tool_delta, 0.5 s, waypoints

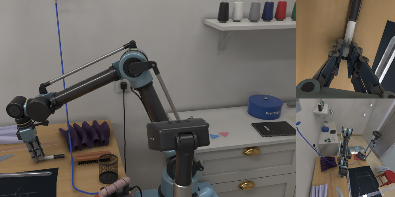R -497 809 1298, 21 98 5, 22 0 -98, 16. Camera 1636, 0 37 93, 100 -1 0

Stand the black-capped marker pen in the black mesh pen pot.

R505503487499497498484
